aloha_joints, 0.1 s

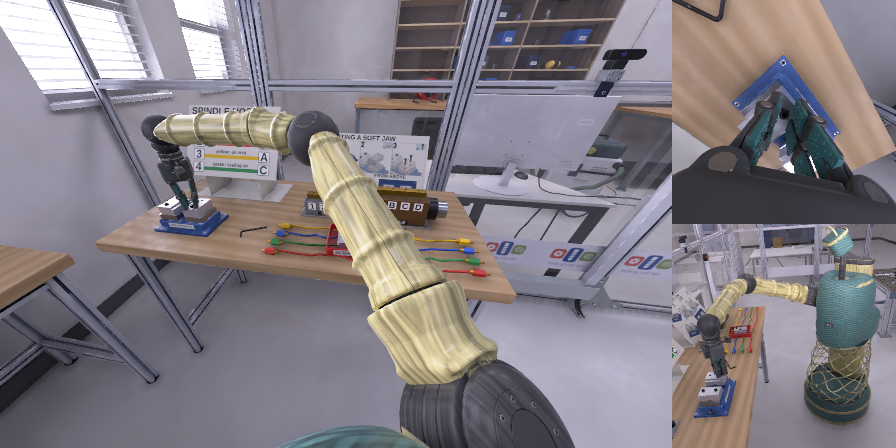R joints 115 20 60 59 121 86 49, 956 -144 114, 0 0 -100, 30 95 0, 18. Torso joints 413. Base. Head -42 34. Camera 116 -60 481, 62 -55 -56, -67 -74 0
[2.014, 0.344, 1.050, 1.025, 2.106, 1.502, 0.860, 0.16, 0.413, 0.000, 0.000, 0.000, -0.734, 0.593]

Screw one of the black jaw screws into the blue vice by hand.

[1.989, 0.356, 1.105, 1.021, 2.068, 1.529, 0.433, 0.16, 0.413, 0.000, 0.000, 0.000, -0.733, 0.593]
